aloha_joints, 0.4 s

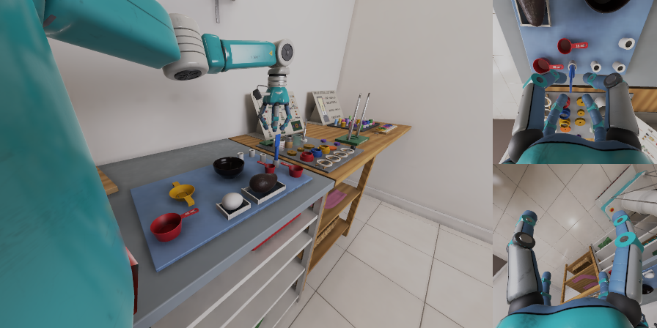R joints 88 87 -62 105 -71 103 130, 411 -388 350, 0 0 -100, 1 100 0, 126, tips 0 -73 123, 72 0 123, 0 72 123, -72 0 123. L joints 67 54 -48 52 -104 96 144, 583 449 166, -1 -1 -100, -72 70 0, 38, tips 0 25 123, 25 0 123, 0 -26 123, -26 0 123. Torso joints 426. Base. Head 50 25. Camera 137 70 291, 58 69 -42, 76 -64 0
[1.177, 0.944, -0.836, 0.915, -1.817, 1.675, 2.519, 0.30, 0.000, 0.025, 0.123, 0.025, 0.000, 0.123, 0.000, -0.026, 0.123, -0.026, 0.000, 0.123, 1.528, 1.526, -1.082, 1.826, -1.231, 1.800, 2.277, 1.00, 0.000, -0.073, 0.123, 0.072, 0.000, 0.123, 0.000, 0.072, 0.123, -0.072, 0.000, 0.123, 0.426, 0.000, 0.000, 0.000, 0.870, 0.437]

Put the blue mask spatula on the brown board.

[1.211, 0.890, -0.851, 0.828, -1.834, 1.650, 2.484, 0.30, 0.000, 0.025, 0.123, 0.025, 0.000, 0.123, 0.000, -0.026, 0.123, -0.026, 0.000, 0.123, 1.528, 1.526, -1.083, 1.824, -1.231, 1.801, 2.276, 1.00, 0.000, -0.073, 0.123, 0.072, 0.000, 0.123, 0.000, 0.072, 0.123, -0.072, 0.000, 0.123, 0.426, 0.000, 0.000, 0.000, 0.869, 0.437]
